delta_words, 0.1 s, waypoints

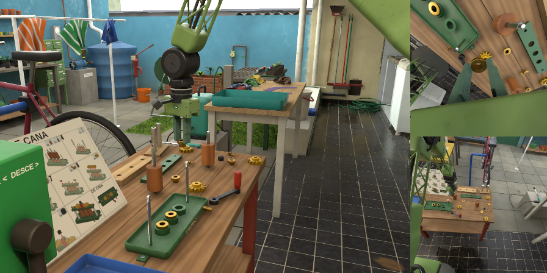R -69 334 1047, 0 100 1, -71 0 71, 31. Base. Camera 524, 0 29 96, 100 0 0

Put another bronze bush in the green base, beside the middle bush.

R left 3 up 1 near 51 ccw 3 close 31 B500501500
